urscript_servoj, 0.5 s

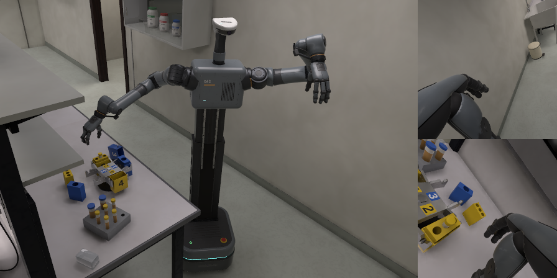R joints -62 27 44 114 43 -45 8, 83 -696 196, -13 -13 -98, 72 -69 0, 66, tips 17 6 124, 27 88 125, 6 88 125, -13 40 67. L joints 54 93 -9 114 93 -96 39, 504 336 659, 0 0 -100, -100 0 0, 96, tips 17 13 122, 29 -106 123, 6 -107 125, -18 -107 121. Torso joints 915. Base. Camera 1763 -336 1238, -84 15 -53, 14 99 6
servoj([-1.0738, 0.4655, 0.7632, 1.9981, 0.7516, -0.7917, 0.1448]) # right
rq_move(80) # right
set_thumb([0.017, 0.006, 0.124]) # right
set_index([0.027, 0.088, 0.125]) # right
set_middle([0.006, 0.088, 0.125]) # right
set_ring([-0.013, 0.040, 0.067]) # right
servoj([0.9435, 1.6203, -0.1528, 1.9901, 1.6154, -1.6773, 0.6734]) # left
rq_move(0) # left
set_thumb([0.017, 0.013, 0.122]) # left
set_index([0.029, -0.106, 0.123]) # left
set_middle([0.006, -0.107, 0.125]) # left
set_ring([-0.018, -0.107, 0.121]) # left
set_torso([0.915])
set_base([0.000, 0.000, 0.0000])

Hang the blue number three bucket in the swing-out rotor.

servoj([-0.9258, 0.0179, 0.4389, 2.0806, -0.5044, -0.8400, 0.3394]) # right
rq_move(65) # right
set_thumb([0.017, 0.002, 0.124]) # right
set_index([0.027, 0.091, 0.125]) # right
set_middle([0.006, 0.091, 0.125]) # right
servoj([0.9409, 1.6224, -0.1497, 1.9902, 1.6176, -1.6765, 0.6729]) # left
set_base([0.000, 0.000, 0.0001])
